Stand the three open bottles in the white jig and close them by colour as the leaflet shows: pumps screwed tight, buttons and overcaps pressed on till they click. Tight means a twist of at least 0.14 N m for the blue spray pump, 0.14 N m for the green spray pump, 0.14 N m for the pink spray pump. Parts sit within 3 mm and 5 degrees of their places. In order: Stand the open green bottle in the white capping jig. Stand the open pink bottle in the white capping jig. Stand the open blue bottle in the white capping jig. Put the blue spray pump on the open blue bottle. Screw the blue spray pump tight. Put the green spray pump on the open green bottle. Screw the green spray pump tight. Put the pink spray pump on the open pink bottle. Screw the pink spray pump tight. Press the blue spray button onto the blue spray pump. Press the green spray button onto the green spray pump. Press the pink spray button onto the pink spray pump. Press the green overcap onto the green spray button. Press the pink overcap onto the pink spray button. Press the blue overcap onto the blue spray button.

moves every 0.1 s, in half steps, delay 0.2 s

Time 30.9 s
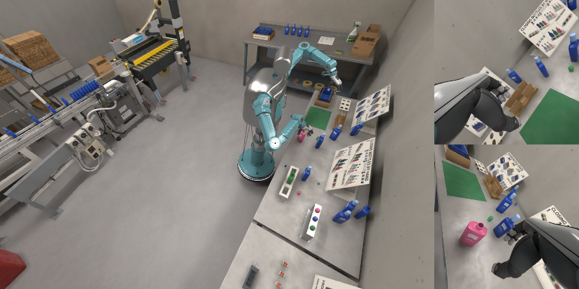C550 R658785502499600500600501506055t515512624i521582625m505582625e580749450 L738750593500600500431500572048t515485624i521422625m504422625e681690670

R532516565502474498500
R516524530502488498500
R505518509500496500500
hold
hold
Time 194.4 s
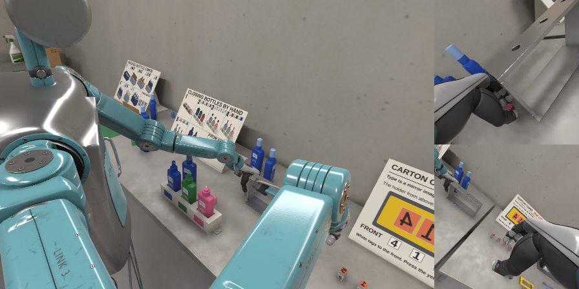C530 R551600333500600500578500562048t515516625i522578626m504578625e487561262 L542672458506599488412500453019t515470624i521436626m504436625e445612457

Lt500496500i500507499m500505500
Lt500501500i500503500m500505500
Li500501500m500505500
L500502500m500505500
Lt500498500i500502500m500501500
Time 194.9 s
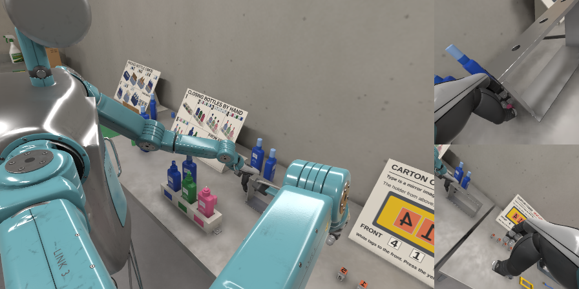C530 R551600333500600500578500562048t515516625i522578626m504578625e487561262 L542672458506599488412500453009t515467625i521444626m504443625e445612457

Lt500493498i500505498m500500499
Lt500489497i499507497m500501498
Lt501488496i499507497m500502498
Lt501493498i499505498m500502499
L500490500
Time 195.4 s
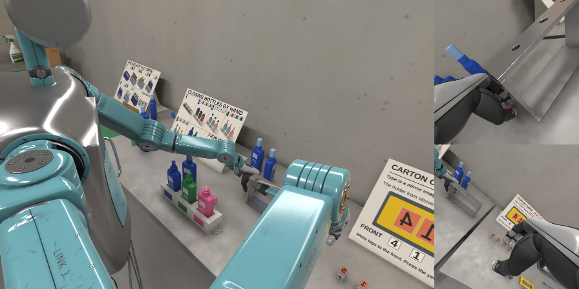C530 R551600333500600500578500562048t515516625i522578626m504578625e487561262 L542673458506599488412500453006t515467624i521446625m504445625e445612457

L500472500500502500500
L500442500500504500500e495492527
L500412500500508500500
L500392500500510500500
L496386496500512500500t500492498i500506498
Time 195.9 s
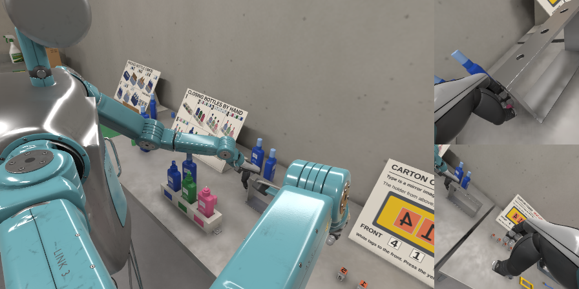C530 R551600333500600500578500562048t515516625i522578626m504578625e487561262 L541667458506599488411500454006t516466624i521445625m504445625e444612460

L489386489500514500500t500491498i500507498m500503499
L480390482500514500500t500490497
L469396473500514502500
L454406458500516502500m501504498e497482526
L440426446498516502500
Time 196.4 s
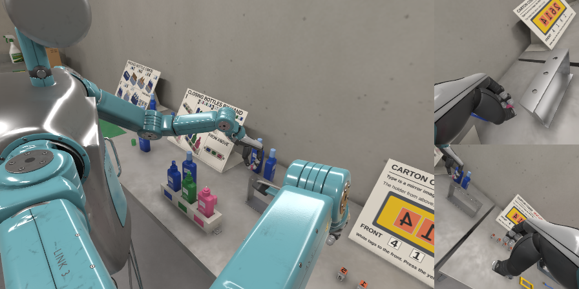C530 R551600333500600501578500562048t515516625i522578626m504578625e487561262 L539638456506599487407501464005t515466624i521446625m504445625e443606468

L427446437498516502500
L421468430498514502500
L416486424500512502500
L414498422500512502500
L414506424498512502500
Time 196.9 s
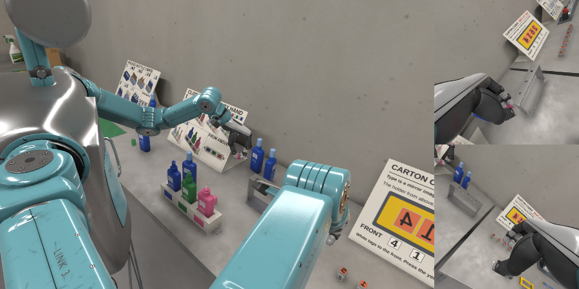C530 R551600333500600501578500562048t515516625i522578626m504578625e487561262 L523620441504599487403500477004t515465624i521447625m504445625e440607472

L418518426498514502500
L423534429498514502500
L440544446498512500500
L469546473
L491536491500502502500
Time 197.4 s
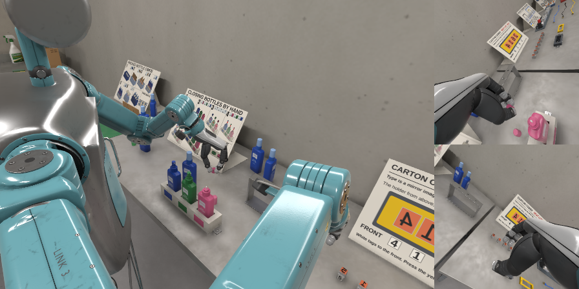C530 R551600333500600501578500562048t515516625i522578626m504578625e487561262 L501623422502599486401500488004t515465624i521447625m504445625e433615470

L500520500
hold
hold
hold
L502506498502500498500t501487496i499509496m500506497
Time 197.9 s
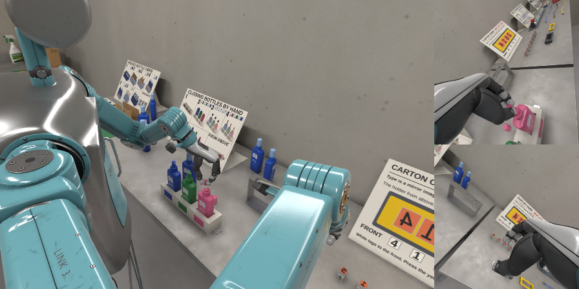C530 R551600333500600500578500562048t515516625i522578626m504578625e487561262 L497630418501599486400500491004t515465624i521447625m504445625e428619469

L504514496506500495500t501485495i499511495m500507497
L502518496
L500518498t501490497i499506498m501505498
L500518502
L500518502
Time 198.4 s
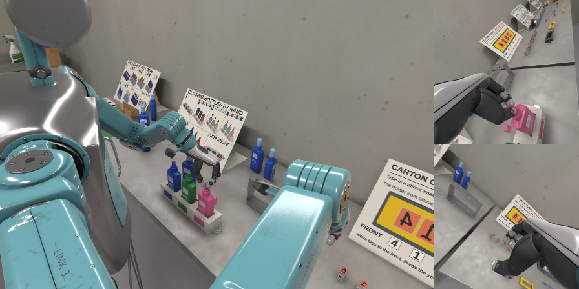C530 R551600333500600500578500562048t515516625i522578626m504578625e487561262 L497633418503599489400502491003t515465624i522448625m504445625e427620468

Lt501489497i499507497
L500514498t501487496i499508496m500506497
Lt501485495i499509496
Lt501484494
L498504500e501496506
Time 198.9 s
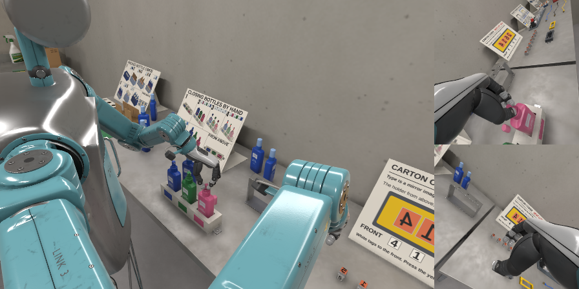C530 R551600333500600500578499562048t515516625i522578626m504578625e487561262 L498635418504599489400503491004t515466624i522448625m504445625e426620468

L498498500
L500492500
L500486498
Lt501491498i498506498m501506498
L500494500
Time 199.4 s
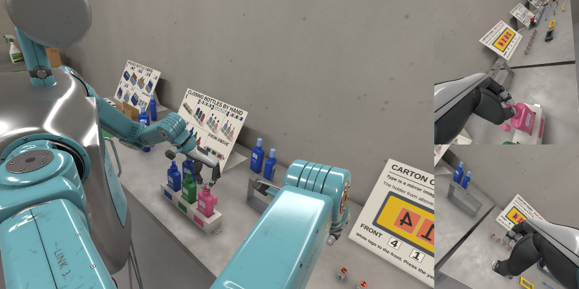C530 R551600333500600500578500562048t515516625i522578626m504578625e487561262 L497634418503599489400502491003t515465623i522447625m504445625e427620469

Lt501490497
Lm500505497
L500498500
Lt500492498i500505498m500504498
L500504500t500497499i500502499m500501499
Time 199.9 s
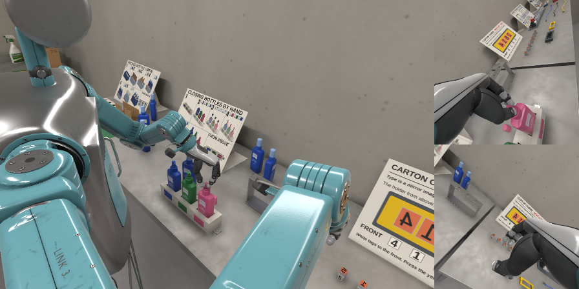C530 R551600333500600500578500562048t515516625i522578626m504578625e487561262 L497633418503599489400502491004t515465624i521447625m504445625e427619469

L500508500t500501500i500499500m501500500
L500508500t500501500m501499500
Lt500502500i500498500m501498500
Lt500502500i500498500m500497500
Lt500506500i500492500m500493500
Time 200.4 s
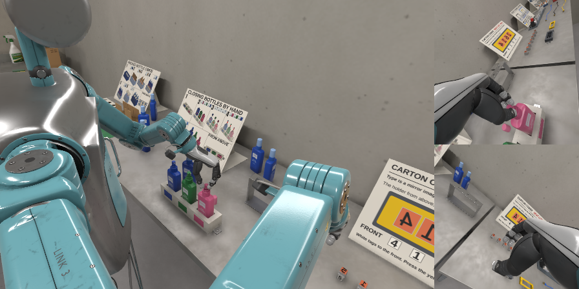C530 R551600333500600500578500562048t515516625i522578626m504578625e487561262 L497634418503599489400502491008t515467624i521445626m505444625e427620469

Lt500506500i500488499m500491500
Lt500503500i500491500m500494500
Lt500499500i500497500m500499500
L500486500t500503500i500496500m499495500
L500466500t500508500i500492500m499491500
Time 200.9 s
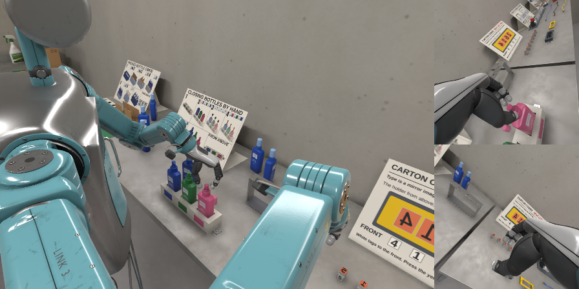C530 R551600333500600500578500562048t515516625i522578626m504578625e487561262 L497634418503599489400502491024t515473624i521434625m505434625e427620469

L493458529502502500500m500492500
L483462568
L476472599502500502500
L471484609504500502500
L471492609
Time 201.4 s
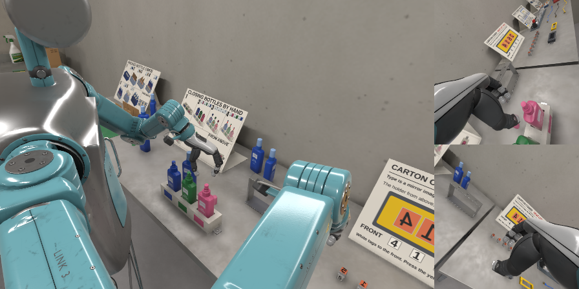C530 R551600333500600501578500562048t515516625i522578626m504578625e487561262 L495626427503599489400502491039t515480624i521426625m504426625e426617473

L473496607504502502500
L477498591
L482500566
L491500535
L497500512
